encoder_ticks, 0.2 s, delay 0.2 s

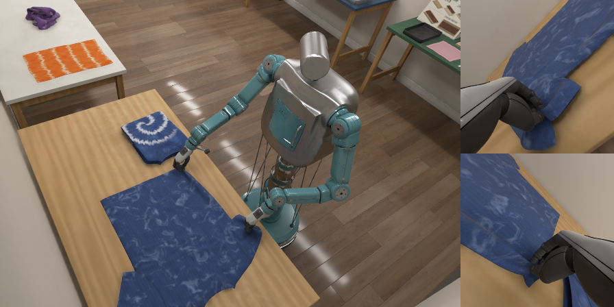R joints 25 15 -20 68 12 -49 16, 546 -244 27, -1 0 -100, 100 1 -1, 0, tips 16 45 122, 22 58 125, 4 55 124. L joints 7 27 -28 97 6 -56 35, 439 233 32, 0 0 -100, -100 -1 0, 0, tips 12 -44 122, 23 -53 124, 5 -56 125. Torso joints 435. Base. Camera 1140 779 1504, -44 -50 -75, -82 56 12
2329,2221,1816,2824,2181,1487,2226,0,16,45,122,22,58,125,4,55,124,2130,2357,1728,3150,2114,1410,2448,0,12,-44,122,23,-53,124,5,-56,125,435,0,0,2048

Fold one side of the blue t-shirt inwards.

2242,2250,1828,2959,2167,1443,2253,0,19,70,108,20,37,115,4,48,120,2057,2385,1744,3252,2092,1379,2472,0,18,-70,108,20,-35,115,5,-45,119,435,0,0,2048
